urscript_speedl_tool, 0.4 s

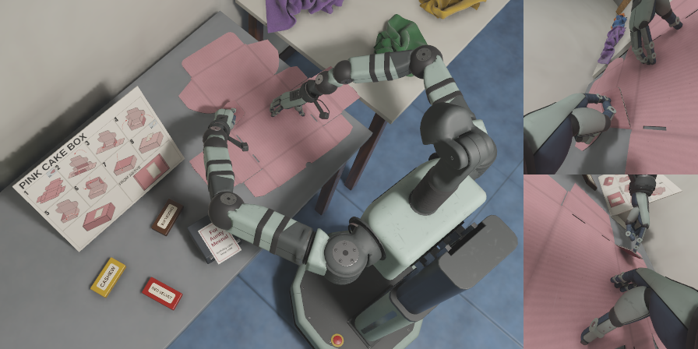R 115 1573 853, -4 100 1, -100 -4 -1, 81, tips 12 -9 104, 18 89 104, 3 89 105, -11 90 102. L -76 1550 794, 3 99 17, -12 17 -98, 0, tips 28 -65 79, 24 -95 101, 4 -34 54, -9 -31 49. Base. Camera 1585, 2 93 38, 100 -2 0

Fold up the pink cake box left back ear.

speedl(in_tool([-0.001, 0.000, 0.000, 0.00, 0.00, 0.00]), a=5) # right
rq_move(32) # right
set_thumb([0.001, -0.008, -0.003]) # right
set_index([0.000, 0.000, 0.000]) # right
set_middle([0.001, 0.003, -0.002]) # right
set_ring([0.000, 0.000, 0.000]) # right
speedl(in_tool([-0.058, 0.072, -0.125, 0.01, 0.01, -0.10]), a=5) # left
rq_move(255) # left
set_thumb([0.000, 0.000, 0.000]) # left
set_index([0.000, 0.006, 0.001]) # left
set_middle([0.000, 0.000, 0.000]) # left
set_ring([0.000, 0.000, 0.000]) # left
set_base([0.000, 0.000, 0.000])
